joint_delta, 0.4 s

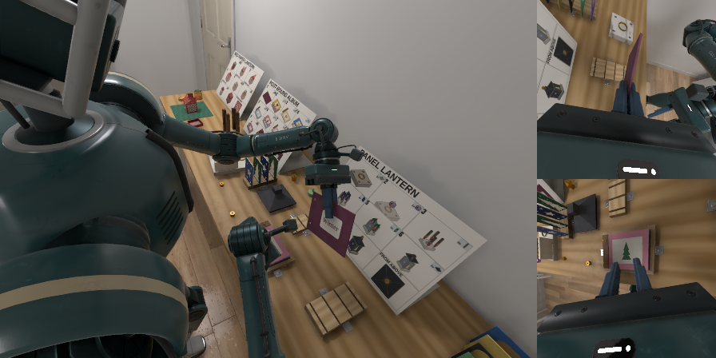R joints 30 25 -66 131 24 -84 -115, 330 23 143, 37 44 -81, 31 -89 -34, 24. L joints 51 15 -38 84 -95 90 -34, 484 -18 253, -16 -72 -67, -97 -1 25, 2. Torso joints 473. Base. Camera 164 -336 714, 31 69 -66, 93 -35 7

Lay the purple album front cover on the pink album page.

R541575572555642619401500 L379600645570681558460498 B500500500
